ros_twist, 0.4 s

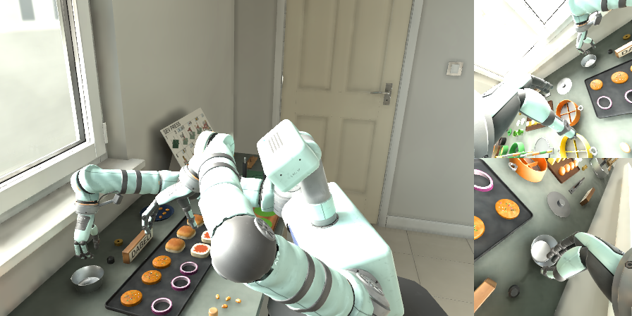R 707 -198 892, -13 -28 -95, 40 86 -31, 18, tips 12 24 104, 17 54 106, 4 55 105. L 469 18 1086, 0 0 -100, -100 0 0, 81, tips 13 10 103, 18 -89 104, 3 -90 105. Base. Camera 415 766 1531, -11 -93 -36, -99 11 1

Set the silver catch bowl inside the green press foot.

right_twist: {linear: {x: -0.001, y: 0.001, z: 0.001}, angular: {x: 0.00, y: 0.00, z: 0.00}}
right_gripper: {position: 0.018}
right_thumb: {thumb_x: 0.000, thumb_y: 0.000, thumb_z: 0.000}
right_index: {index_x: 0.000, index_y: 0.000, index_z: 0.000}
right_middle: {middle_x: 0.000, middle_y: 0.000, middle_z: 0.000}
left_twist: {linear: {x: -0.001, y: 0.001, z: 0.000}, angular: {x: 0.00, y: 0.00, z: 0.00}}
left_gripper: {position: 0.081}
left_thumb: {thumb_x: 0.000, thumb_y: 0.000, thumb_z: 0.000}
left_index: {index_x: 0.000, index_y: 0.000, index_z: 0.000}
left_middle: {middle_x: 0.000, middle_y: 0.000, middle_z: 0.000}
cmd_vel: {linear: {x: 0.059, y: 0.095}, angular: {z: 0.123}}
